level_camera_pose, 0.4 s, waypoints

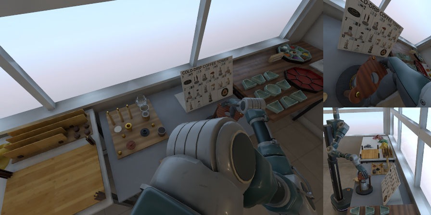R 375 660 456, 2 100 -3, 15 2 99, 96, tips 16 -16 121, 21 113 121, 4 109 125, -11 106 122, -28 103 103. Base. Head -61 53. Camera 844, 0 80 60, 100 0 0
R594665364502600497515502599096t500500500i500500500m500500500r500500500l500500500 B500500500 E500500

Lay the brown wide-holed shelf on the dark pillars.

R594667364t496517502i497477506m502488502r502493501l500501500 E501500
